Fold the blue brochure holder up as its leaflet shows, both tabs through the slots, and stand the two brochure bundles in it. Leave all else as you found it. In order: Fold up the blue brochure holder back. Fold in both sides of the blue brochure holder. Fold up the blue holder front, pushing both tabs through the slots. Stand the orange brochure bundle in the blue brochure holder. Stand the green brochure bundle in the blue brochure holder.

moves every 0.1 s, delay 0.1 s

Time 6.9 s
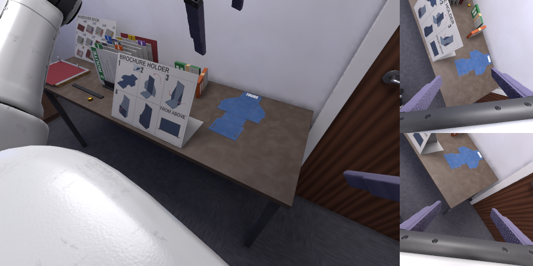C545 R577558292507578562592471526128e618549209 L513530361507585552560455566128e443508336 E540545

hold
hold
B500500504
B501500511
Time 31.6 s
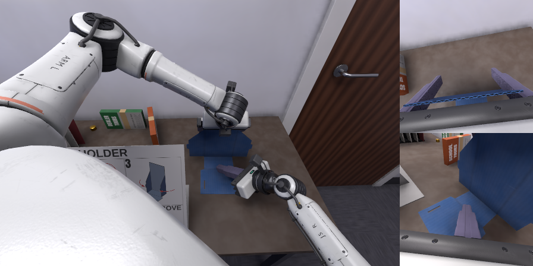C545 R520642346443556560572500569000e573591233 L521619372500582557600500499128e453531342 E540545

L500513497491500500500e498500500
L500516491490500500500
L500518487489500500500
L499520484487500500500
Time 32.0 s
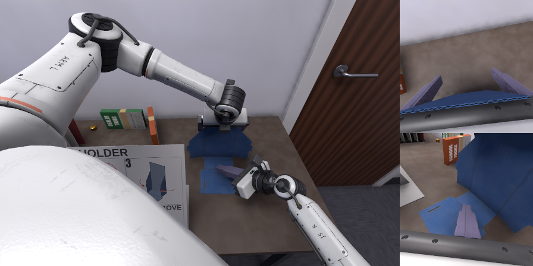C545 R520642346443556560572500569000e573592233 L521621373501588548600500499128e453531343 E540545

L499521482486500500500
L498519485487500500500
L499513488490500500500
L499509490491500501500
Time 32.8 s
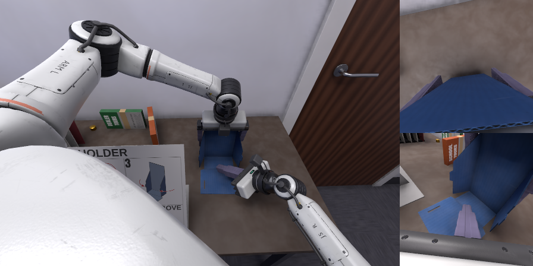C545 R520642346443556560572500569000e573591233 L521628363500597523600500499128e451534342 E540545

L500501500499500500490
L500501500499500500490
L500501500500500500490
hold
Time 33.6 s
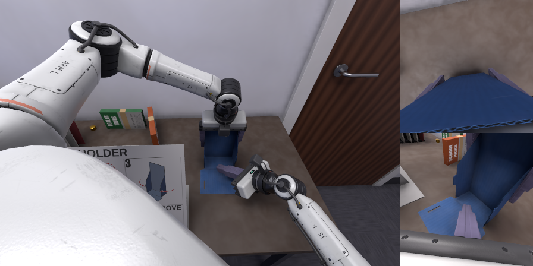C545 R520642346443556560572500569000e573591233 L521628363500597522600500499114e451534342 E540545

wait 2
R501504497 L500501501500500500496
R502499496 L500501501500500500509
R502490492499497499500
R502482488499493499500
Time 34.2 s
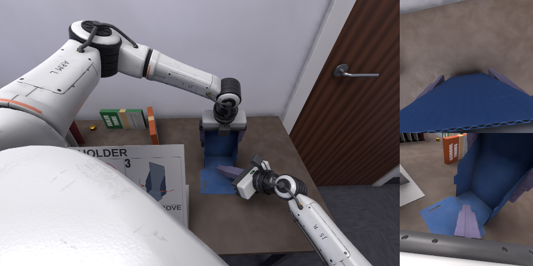C545 R520642345443557560572500569000e574591232 L521628363500598522600500499113e451534342 E540545

R503486484498488498500
R503493483498484498500
R504497481498482498500
R503498481499482498500
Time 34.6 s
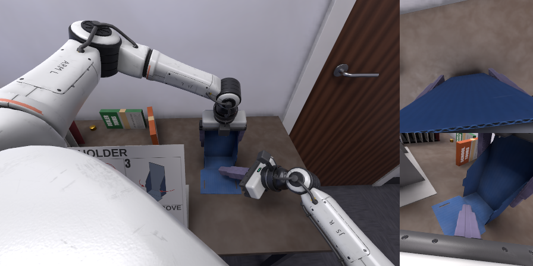C545 R521637339436559549560500580000e579588233 L521628363500598522600500499114e451534342 E540545

R502500479499482498500
R502501478499482498500
R501502476499482497500
R500503475499483497500
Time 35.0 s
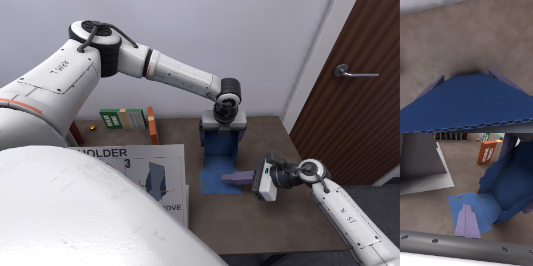C545 R523636329427562529537500593000e580584236 L521628363500598522600500499114e451534342 E540545

R500508472498483496500
R501511472499484496500
R500514482499490498500
R501516494499496499500
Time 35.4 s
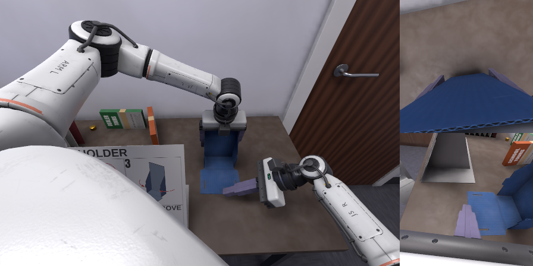C545 R523639318426566510512499599000e581582238 L521628363500598522600500499114e451534342 E540545

R500512502
R500506507
R500504510
R500503511
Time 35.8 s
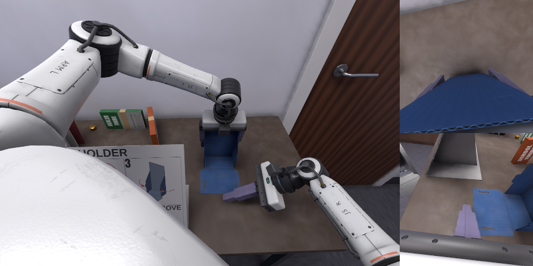C545 R523643317425566506508501600000e578582240 L521628363500597522600500499114e451534343 E540545

R499499509
R499494507
R499486505
R500482504
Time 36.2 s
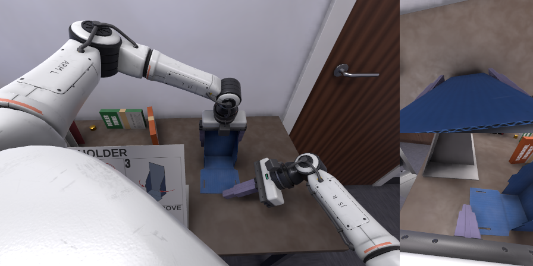C545 R523642319426567506508501600000e576580242 L521628363500597522600500498114e451534342 E540545

R500481505
R501481507
R501481509
R500483511
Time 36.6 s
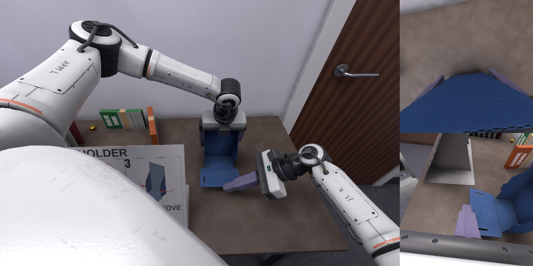C545 R523634321426567506509500600000e578577243 L521628363500597523600500499114e451534342 E540545

R500484512
R499485513
R500486514 L500500499
R500488516
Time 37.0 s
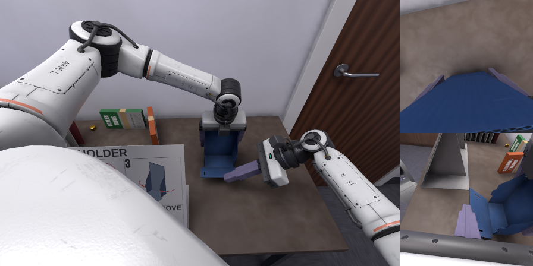C545 R523626326426567506509500600000e576572248 L521628363500597523600500499114e451534342 E540545

R500491518500503500500
R499494519500506500500
R500499520501510500500
R500502519501515501500
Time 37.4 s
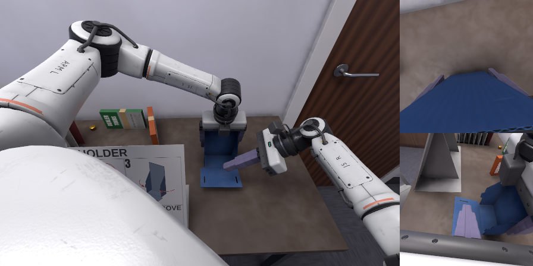C545 R523622334426567509513501599000e570566253 L521628363500598522600500499114e451534342 E540545

R500504515501517502500
R500504512501517503500
R499504511501516502500
R499503510500514501500
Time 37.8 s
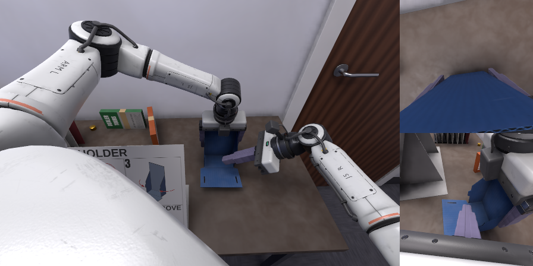C545 R523623341429565527535500594000e575572248 L521628363500598522600500499114e451534342 E540545

R499502509500509500500
R500501507500504500500
R499500505
R500500503
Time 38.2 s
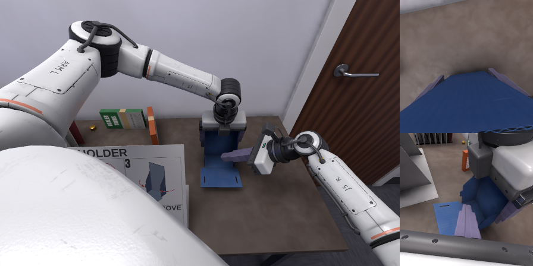C545 R522624345433564537548500588000e577575245 L521628363500598522600500499114e451534342 E540545

hold
hold
R500501495501501500500
R500502487501502500500
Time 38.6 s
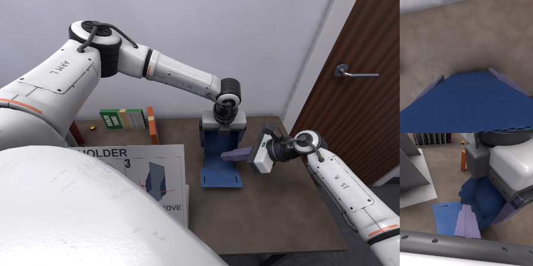C545 R522624345433564537548500588000e576574246 L521628363500598522600500499114e451534342 E540545

R500506475501505501500
R499509466501508502500e526526459
R498513459502511503500e525529450
R497514458503513504500e520527445
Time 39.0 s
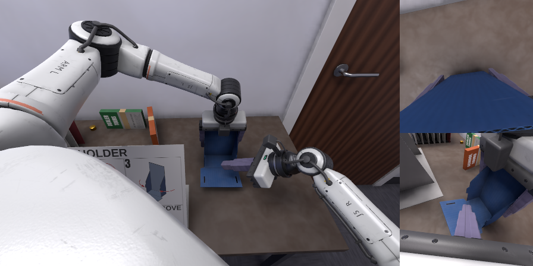C545 R522627336435563543555499584000e585582234 L521628363500598522600500499114e451534342 E540545

R496518461503513505500
R496521467502511504500
R498522479501507502500
R499521491
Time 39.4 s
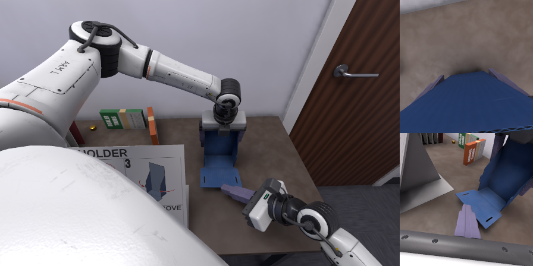C545 R521635319442558557570499571000e591593212 L521629363500598522600500499114e451534342 E540545

R499517500
R500512505500500500500
R500506508
R500502510
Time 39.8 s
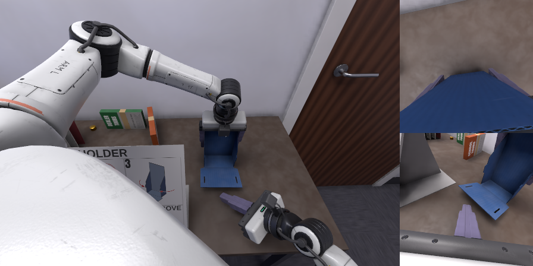C545 R521642318443557559572499570000e589595209 L521629363500598522600500499114e451534342 E540545

R500499512
R501497512
R500492511
R500487510
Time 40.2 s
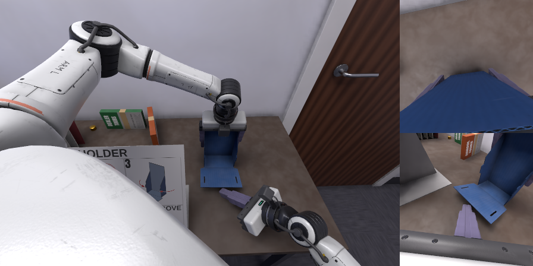C545 R521642322443557559572499570000e587595213 L521629363500598522600500499114e451534342 E540545

R501484511
R500482512
R500482513500498500500
R501483514500496500500
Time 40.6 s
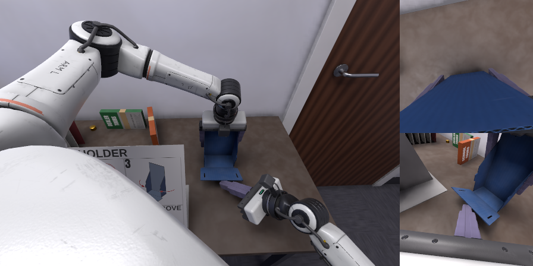C545 R521636327443557559572499570000e588592218 L521629363500597522600500499114e451534342 E540545

R502486516499494499500
R502488517498492498500
R501489516498490498500
R501490515498489497500
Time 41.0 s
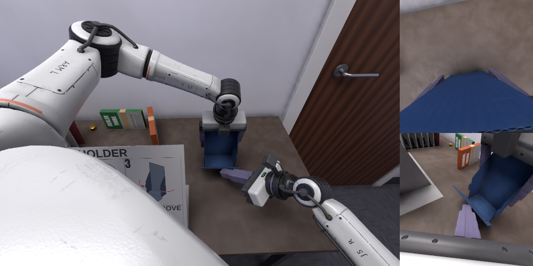C545 R522629334439559553565500576000e587587227 L521629363500597522600500499114e451534342 E540545

R502492514498490497500
R502494513499491497500
R502497511499493497500
R501497510499496498500
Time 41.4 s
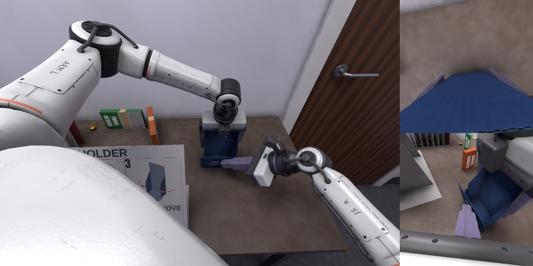C545 R522626340434562541552500585000e582580238 L521629363500597522600500499114e451534342 E540545

R501497509500498499500
R500498508
R500499508
R500500507
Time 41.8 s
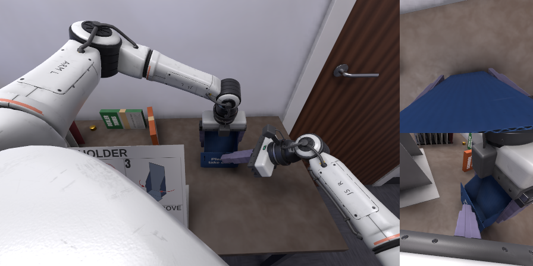C545 R522625343433564537548500588000e578576244 L521629363500597522600500499114e451534342 E540545

R500500506
R500500504
hold
hold
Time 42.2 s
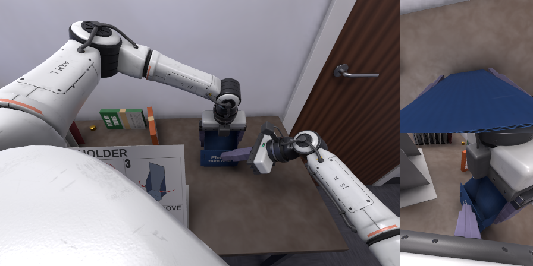C545 R522625346433564537548500588000e576574246 L521629363500597522600500499114e451534342 E540545

R501499498 L500501499500500500514
R503499494
R507497488
R511494484
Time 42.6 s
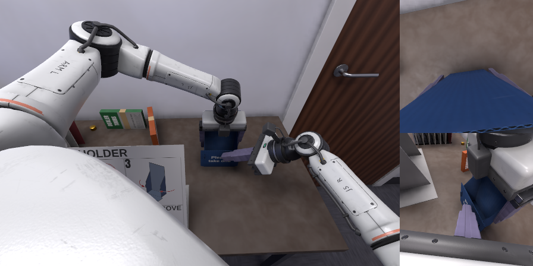C545 R523624344433564538549499587000e578575245 L521629363500598522600500499114e451534342 E540545

R517488482
R523483483499500499500 L500499500
R530483485497504496500 L500494498
R535486487495508493540 L500487496
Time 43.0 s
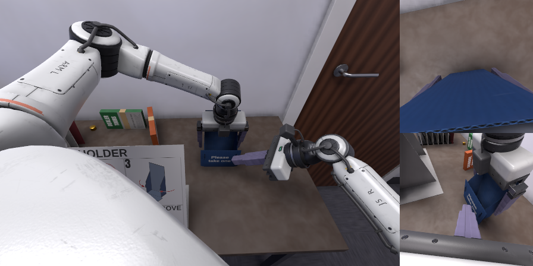C545 R532618337435565538550499587000e587576238 L520629362500598522600500499128e451534342 E540545

R538486489494508493540 L500475492
R538484492495506494540 L500465488
R534481494498503497540 L501462486506501500500e494480498
R529480496500501499540 L500464484512500500500e500478497
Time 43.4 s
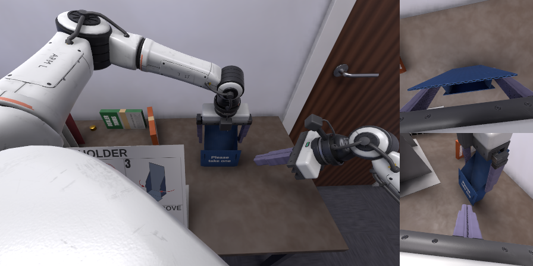C545 R548612332446574540559500581012e598569232 L521617359501597524600500499128e449530342 E540545

R520484498500500500537 L500468484516500500500
R511490499 L500472485518500500500
R504494500 L500474487518500501500
L500476488516500501500
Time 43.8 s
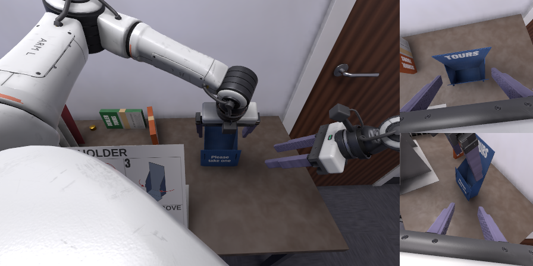C545 R555605331446574540559500581060e601565230 L520603352502588547600499498128e450521341 E540545

L500481492512500500500
L500489495508500500500
L500495498504500500500
hold
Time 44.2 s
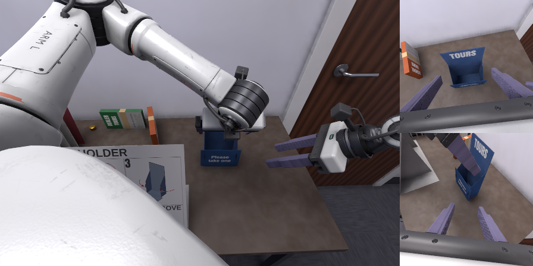C545 R556605331446574540559500581060e602565230 L520596349502579561600499498128e456517340 E540545

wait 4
L500500499
hold
hold
hold
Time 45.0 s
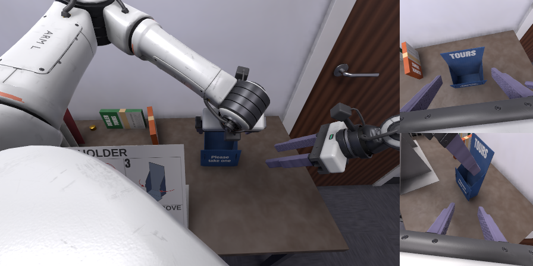C545 R555605331446574540559500581060e602565230 L520595348502579561600499498128e456517340 E540545

L494499498496500501460
L486497496490500502460
R500500500 L470494494482500503460
L454492493476499503500
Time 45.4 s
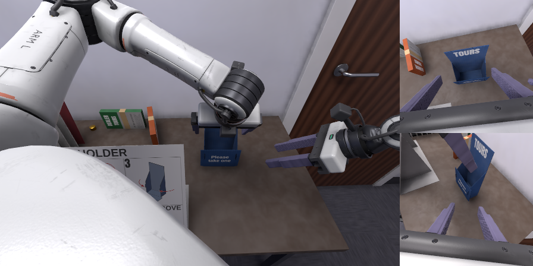C545 R555605331446574540559500581060e601565230 L516594347500585553600502498128e451517340 E540545

L443495496476498503500e431507487
L438501503482496504460
L438510511491493504470
L440518518499491503500
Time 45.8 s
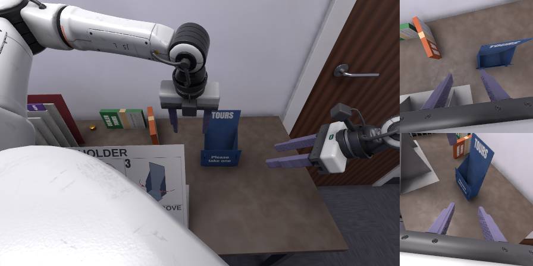C545 R556605331446574540559500581060e602565230 L492593347495597525600505501062e423520335 E540545

L443526525507490502500
L448529529513489501500
L456529528517489500500
L465526525517491499500
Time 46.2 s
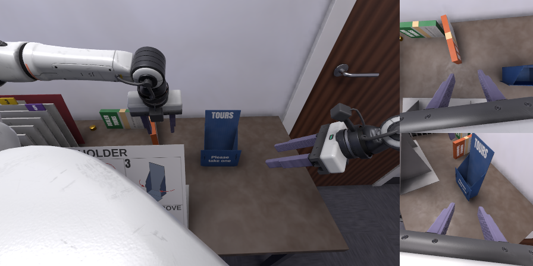C545 R556605331446574540559500581060e602565230 L468605358489593535599505516060e403532325 E540545

L476519519513493499500
L485511512509496500500
L493505506505498500500
hold
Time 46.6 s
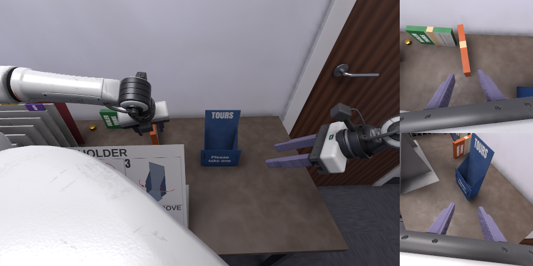C545 R556605331446574540559500581060e602565230 L459612365487586549597500525060e396538318 E540545

hold
hold
L500505504
L499512507501500501500
L498519511
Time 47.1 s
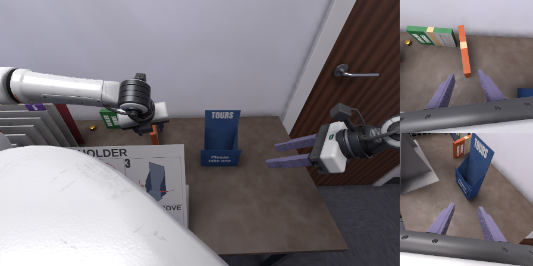C545 R556605331446574540559500581060e602565230 L459613366487586549597500526060e396538318 E540545

L498522514
L497522513
L497519511
L498513508
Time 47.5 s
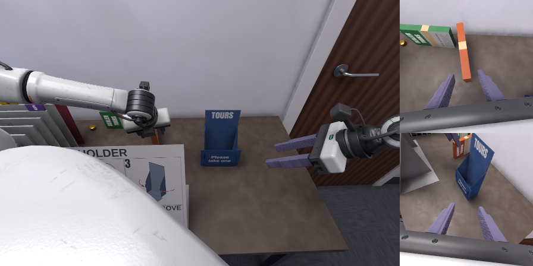C545 R556605331446574540559500581060e602565230 L458622371486586550597501526060e399537321 E540545

L499508504
L499504502
hold
hold
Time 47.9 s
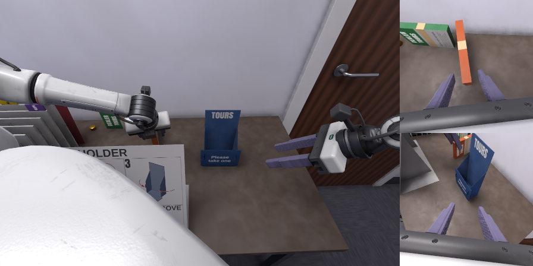C545 R556605331446574540559500581060e602565230 L457626374486585550597500526060e400537322 E540545

L500499500500500500460
L500499500500500500460
L500500500500500500460
hold
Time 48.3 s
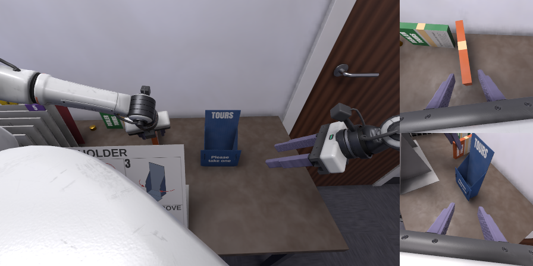C545 R556605331446574540559500581060e602565230 L457626374486585550597500526050e400537322 E540545

L500500500500500500461
hold
hold
hold
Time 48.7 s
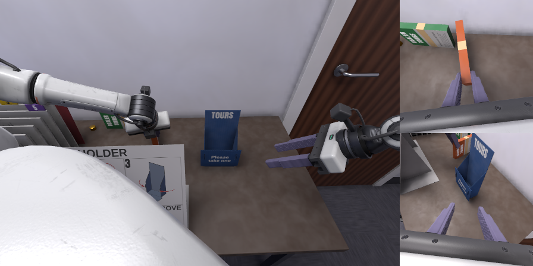C545 R556605331446574540559500581060e602565230 L457626374486586550597500526022e400537322 E540545

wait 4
L500499500
hold
hold
L505495499
L511491497
L520483494
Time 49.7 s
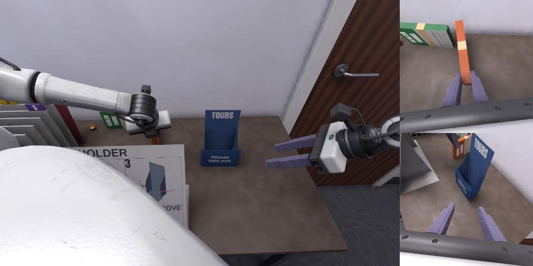C545 R556605331446574540559500581060e602565230 L459625373486586549597500526021e400537322 E540545

L527476491
L531470488498498497500
L529469485494494494500
R500500500 L522468481489490489500
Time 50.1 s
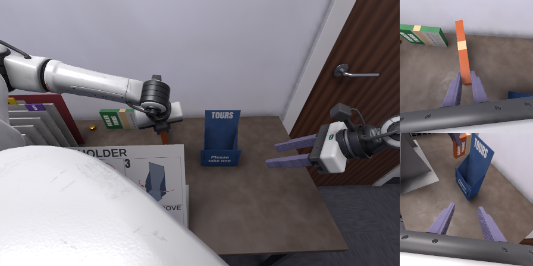C545 R555605331446574540559500581060e601565230 L470614368488588546596498529021e406535327 E540545

L516467478484486484500
L512466477482484482500
L511466478482483482500
L512466478482482483500
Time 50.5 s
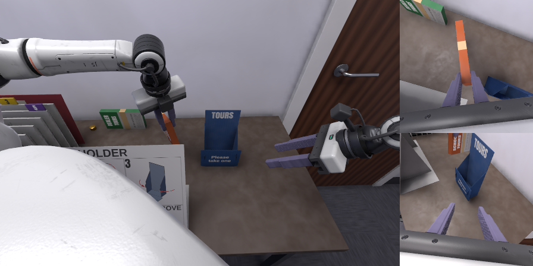C545 R556605331446574540559500581060e602565230 L477600359502598522586487550021e404533325 E540545

L514465478482481483500
L515464479482481483500
L516464481482481482500
L518464483483481482500
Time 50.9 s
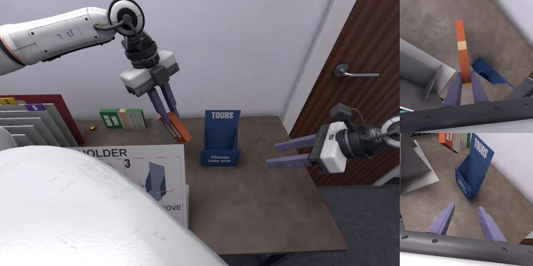C545 R556605331446574540559500581060e601565230 L483585349525597497564486575021e399533321 E540545

L520465485484480482500
L524467489485480482500
L528471493486480481500
L532478499488481479500
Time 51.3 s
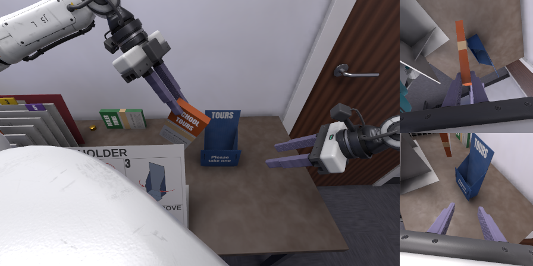C545 R556605331446574540559500581060e602565230 L492570343553584486535493593021e395535317 E540545

L535485504491481478500
L535494510493483479500
L532501514496487482500
L524505513498491487500
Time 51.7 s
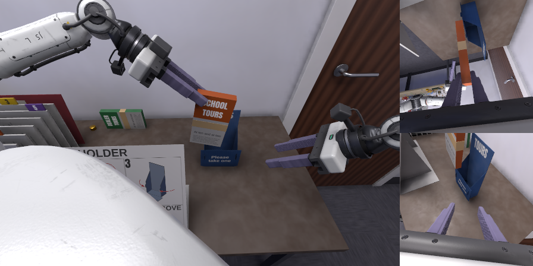C545 R556605331446574540559500581060e602565230 L507565346579561494508499600021e391538312 E540545

L515505509500494492500
L506504504501497496500
L501502501
hold
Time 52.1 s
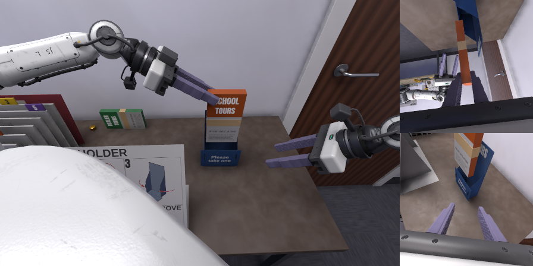C545 R556605331446574540559500581060e601565230 L513567349585552500500500600021e391539312 E540545

hold
L500502502
L500505505500501499500
L500510508
L500515511
